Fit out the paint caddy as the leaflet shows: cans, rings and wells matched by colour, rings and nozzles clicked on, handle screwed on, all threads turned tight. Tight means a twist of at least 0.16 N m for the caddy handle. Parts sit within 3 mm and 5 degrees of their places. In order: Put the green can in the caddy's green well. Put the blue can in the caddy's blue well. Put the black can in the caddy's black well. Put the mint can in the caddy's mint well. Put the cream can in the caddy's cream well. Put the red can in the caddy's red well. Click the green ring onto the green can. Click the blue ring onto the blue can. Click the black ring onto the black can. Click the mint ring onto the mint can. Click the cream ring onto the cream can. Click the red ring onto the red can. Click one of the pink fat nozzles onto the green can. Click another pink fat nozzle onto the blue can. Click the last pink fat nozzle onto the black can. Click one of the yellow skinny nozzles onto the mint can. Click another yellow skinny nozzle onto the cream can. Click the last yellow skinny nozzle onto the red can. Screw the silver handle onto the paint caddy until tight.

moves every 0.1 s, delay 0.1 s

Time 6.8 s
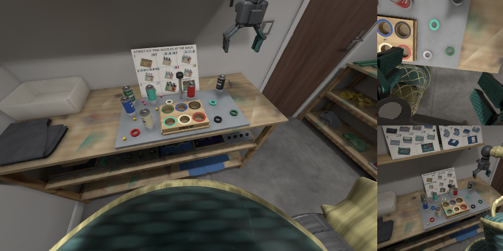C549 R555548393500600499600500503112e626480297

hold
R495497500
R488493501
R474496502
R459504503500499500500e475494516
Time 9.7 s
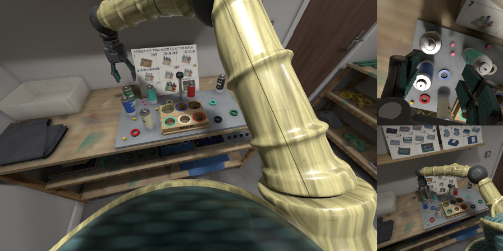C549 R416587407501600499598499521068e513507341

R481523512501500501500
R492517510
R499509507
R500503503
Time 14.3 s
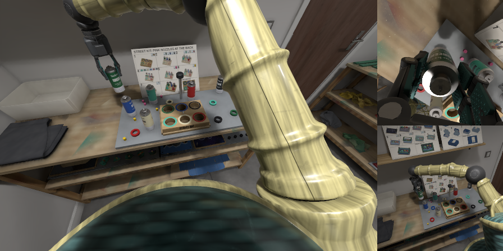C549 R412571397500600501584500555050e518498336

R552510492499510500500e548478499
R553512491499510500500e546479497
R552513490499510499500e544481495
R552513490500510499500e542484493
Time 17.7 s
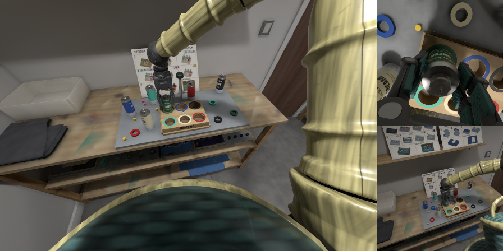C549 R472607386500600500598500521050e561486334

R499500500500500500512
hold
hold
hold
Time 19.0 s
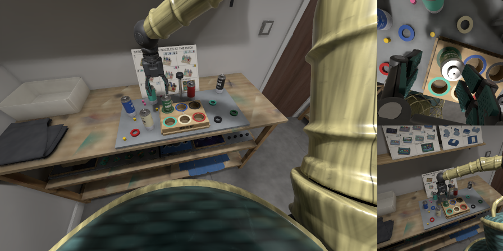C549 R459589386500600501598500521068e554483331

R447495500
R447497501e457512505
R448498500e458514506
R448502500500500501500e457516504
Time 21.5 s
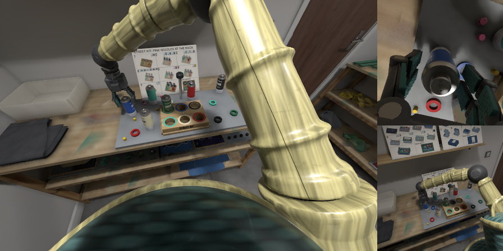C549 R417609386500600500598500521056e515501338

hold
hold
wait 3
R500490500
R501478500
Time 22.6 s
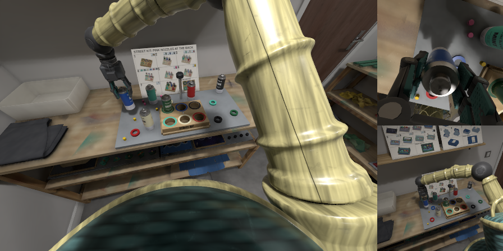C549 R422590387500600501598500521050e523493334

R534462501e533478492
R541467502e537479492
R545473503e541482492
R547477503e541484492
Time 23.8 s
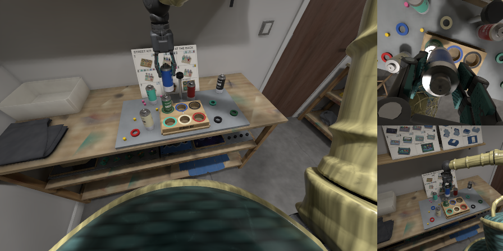C549 R482570390499600500598501521050e576477323

R529536502e519510506
R517543501e508511510
R507542500e500511512
R502535500e496510512
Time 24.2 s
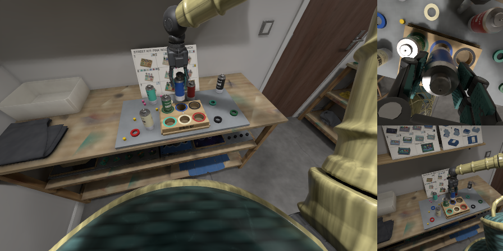C549 R491587390500600500598500521050e581482327

R500525499e496507509
R500516499e497505506
R500507499
hold
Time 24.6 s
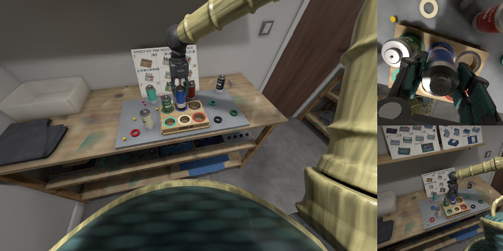C549 R491596390500600500598500521050e580484330

hold
hold
R499499500
hold
R499499500
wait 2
R499503500
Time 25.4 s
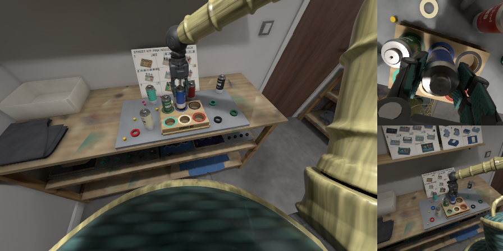C549 R491596390500600500598500521050e580484330

R500507500
R500508500
R500508500
R500509500
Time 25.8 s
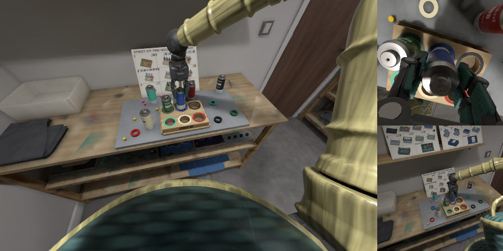C549 R491599390500600500598500521050e579485331

R500510500
R500512500
R500512500e499506505
R499511500e499506505
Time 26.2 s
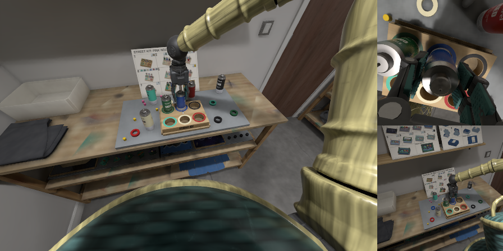C549 R491604390500600500598500521050e578487333

R499510500e498505504
R499506499
hold
hold
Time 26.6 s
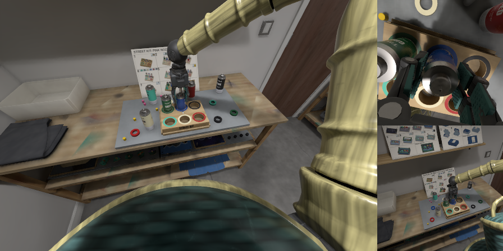C549 R491607390500600501598500520050e577487334

hold
R500499500500500500500
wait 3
R499500500500500500512
hold
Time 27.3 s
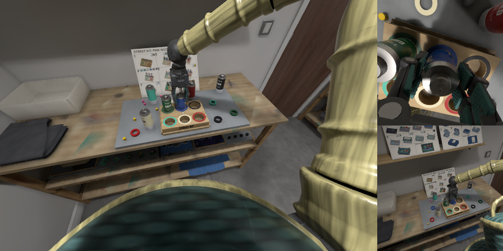C549 R491606390500600500598500520052e577487333

hold
hold
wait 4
R501500499
hold
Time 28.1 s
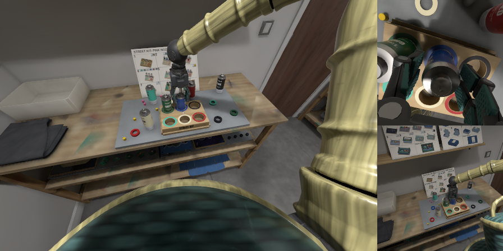C549 R491607390500600500598500520062e577487333

hold
R500500500
hold
R500499500
R500493500
R500484500
R501470501
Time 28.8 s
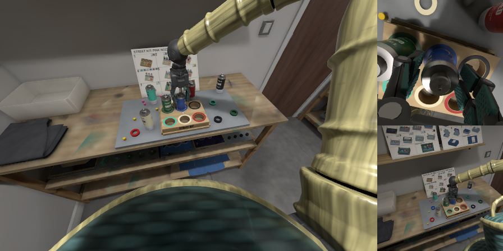C549 R491605390500600500598500521062e578486332

R504459503e512490487
R516463511e520495490
R530477521499500500506e524502495
R539488528e526507499
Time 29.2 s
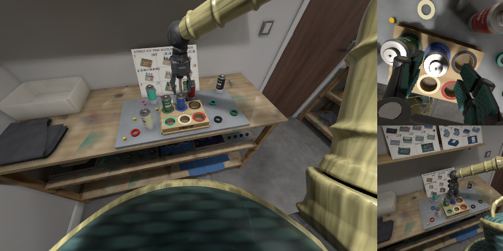C549 R496590394500600501598500521062e586484328

R542496530e525510501
R543498530e524511502
R542499530e522512502
R543499530e520512502
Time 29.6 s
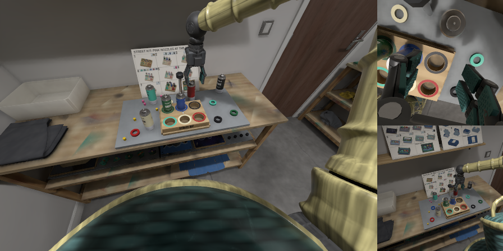C549 R514587407499600500598501521068e597489328

R542499530e519512502
R542498529e518512503
R542499529e516513503
R542499530e514513504
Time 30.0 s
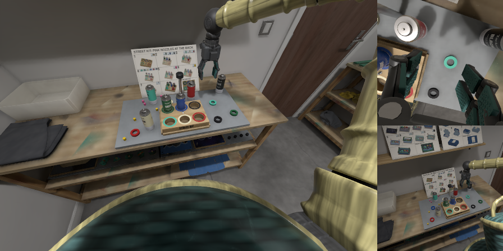C549 R533587420499600499598501521068e605495330

R542499530e512513505
R541500530e510514506
R538504530e507516509
R527511529e501517512
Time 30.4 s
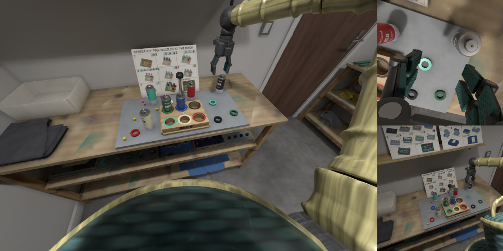C549 R551587433499600499598501521068e610501333

R514519525e495518515
R504519518e493514513
R499514511501500499500e494509509
R498508504e496504505
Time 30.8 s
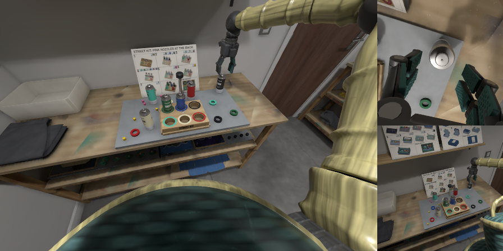C549 R557594443499600499598501521068e607508338

Re499501502
hold
hold
hold
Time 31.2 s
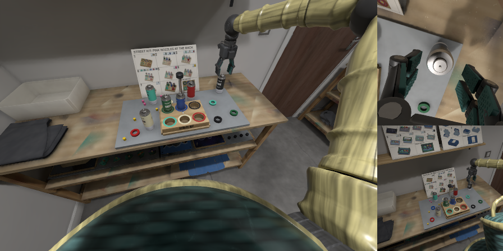C549 R557595444500600500598500521068e607508339

hold
R498509502
R497518503
R498525502
R500526500
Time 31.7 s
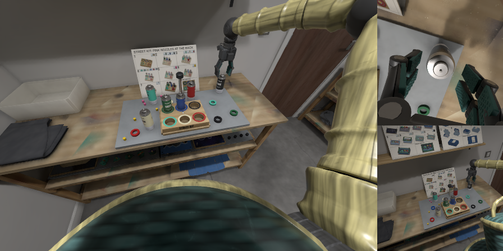C549 R556601444500600500598500521068e606511341

R500520500e502509505
R499513500e502507503
R499507499e502504501
hold
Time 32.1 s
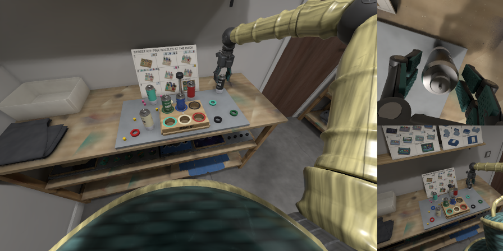C549 R556609445500600500598500521068e607514342

hold
R499499500500500500472
hold
hold
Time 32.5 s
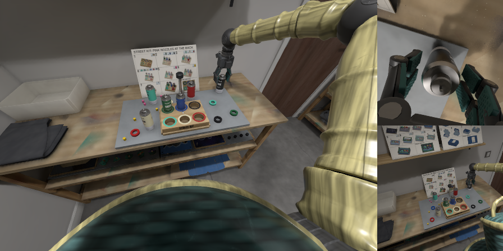C549 R556609444500600500598500521054e607514342

hold
hold
hold
R499489498
R496479495
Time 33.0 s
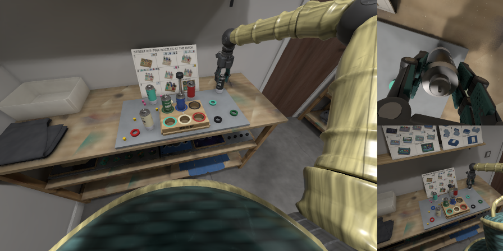C549 R556609444500600500598500521050e607513342

R485473484
R474474472
R467480464e498477485
R464487461e498480486
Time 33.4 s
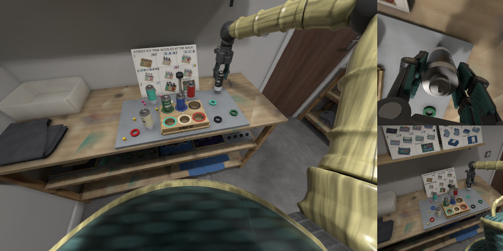C549 R549598436500600501598500521050e606503336

R464492461e496480488
R464493460e494480488
R463493459e492481489
R463492460e490482489
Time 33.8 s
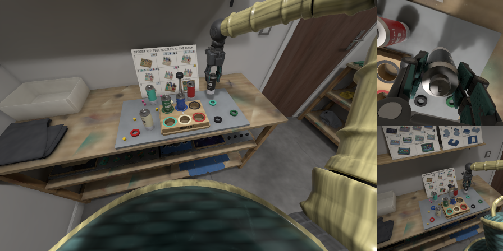C549 R533595418500600500598500521050e603495330

R463493460e488482490
R464494461e487483490
R468496465e488486492
R473499470e489490495
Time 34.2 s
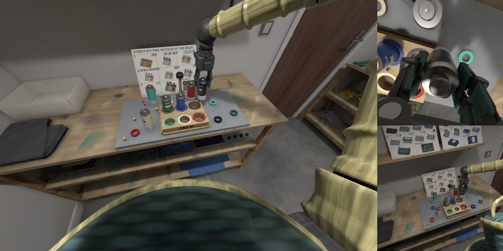C549 R518593401500600500598500521050e598487326

R482504481
R490508490
R496506497
R499502499
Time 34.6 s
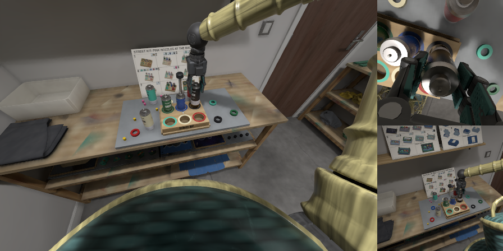C549 R511595394500600500598500521050e595486326

hold
hold
R500503500
R500507500500500501500
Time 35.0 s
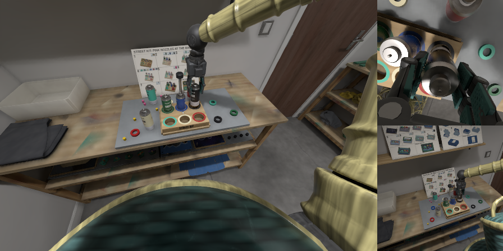C549 R511595394500600500598500521050e595486326

R499508500
R500507500
R500508500
R500510500
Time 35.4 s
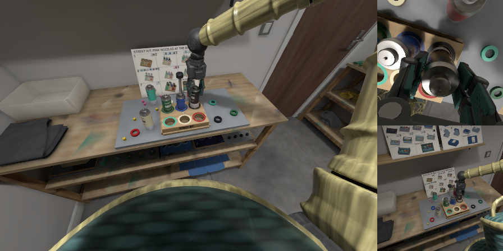C549 R511599394499600500598501521050e595487328

R500512500
R500513499e500506506
R499512499
R499510500
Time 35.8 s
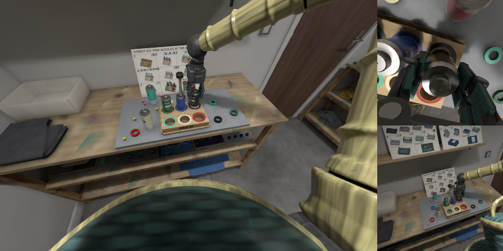C549 R511605394499600500598501521050e594489330

R500505500
hold
R500501499
hold
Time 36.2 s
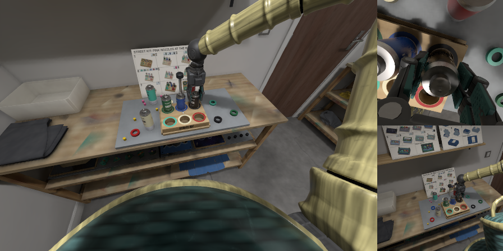C549 R511607394499600500598501521050e594490330

R500499500500500500500
hold
hold
hold
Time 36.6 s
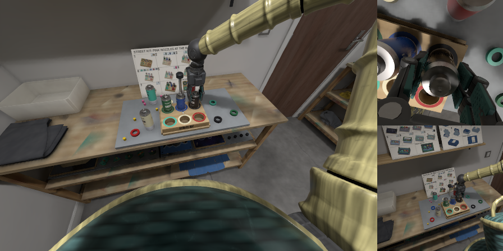C549 R511607394499600500598501521050e594490330

R499500500500500500512
hold
hold
hold
hold
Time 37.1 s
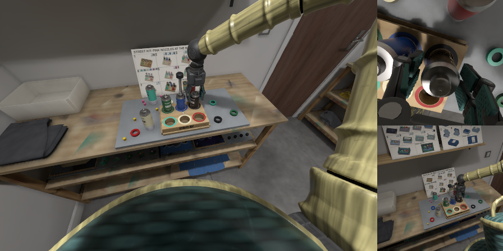C549 R511607394499600500598501521062e594490330

hold
R500489499
R499477499
R496463500e502489488
R489457502500500500506e497489490
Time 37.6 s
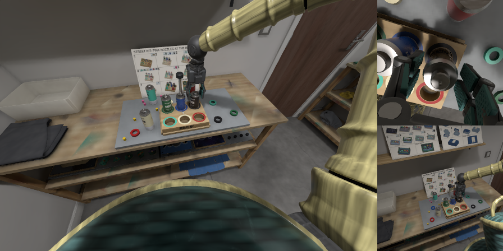C549 R510600394499600500598501521062e595486327

R472467508e480492500
R454482511500500499500e463498512
R445494513e454503518
R444498514e453506518
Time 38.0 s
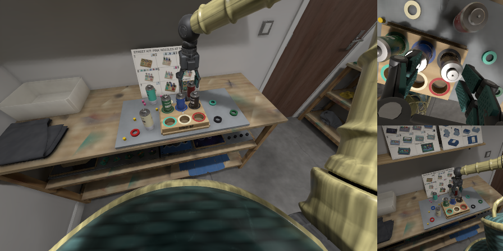C549 R496588398500600500598500521068e581485330

R446498513e453508517
R446499513e453510515
R445499514e453512514
R445499514e452514513
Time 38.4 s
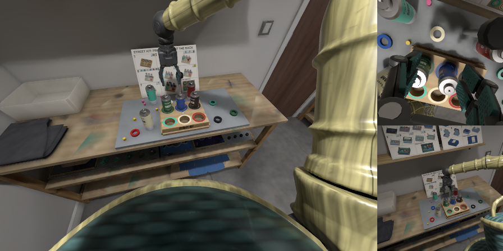C549 R473587404500600500598500521068e560489337

R446499513e452515512
R448502513e453518511
R458511514e461521511
R471520514e471521511
